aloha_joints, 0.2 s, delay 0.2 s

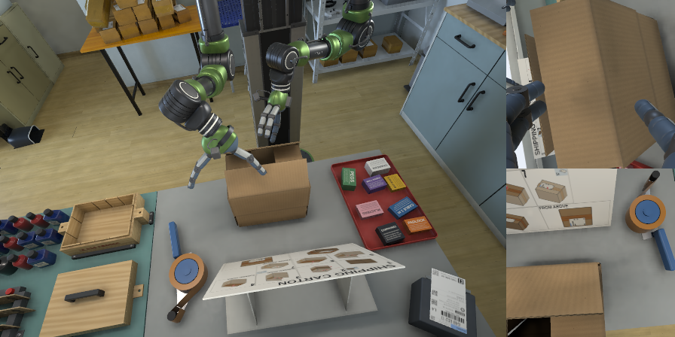R joints 16 -1 116 44 -98 79, 524 -253 1053, 43 -2 -90, -2 -100 2, 126, tips 0 -97 131, 12 97 132, -12 97 132. L joints -60 -13 118 -7 -92 28, 351 -109 1018, 70 -43 -57, -49 30 -82, 96, tips 0 57 146, 12 -56 147, -12 -56 147. Torso joints 782. Base. Camera 931 -185 1611, -61 1 -79, 15 98 -11
[-1.047, -0.221, 2.060, -0.126, -1.605, 0.481, 0.76, 0.000, 0.057, 0.146, 0.012, -0.056, 0.147, -0.012, -0.056, 0.147, 0.272, -0.017, 2.018, 0.776, -1.717, 1.381, 1.00, 0.000, -0.097, 0.131, 0.012, 0.097, 0.132, -0.012, 0.097, 0.132, 0.782, 0.000, 0.000, 0.000]

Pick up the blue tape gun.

[-1.047, -0.221, 2.060, -0.126, -1.605, 0.481, 0.76, 0.000, 0.057, 0.145, 0.012, -0.055, 0.146, -0.012, -0.056, 0.147, 0.346, -0.086, 2.082, 0.592, -1.600, 0.955, 1.00, 0.000, -0.077, 0.145, 0.012, 0.077, 0.145, -0.012, 0.077, 0.145, 0.782, 0.000, 0.000, 0.000]
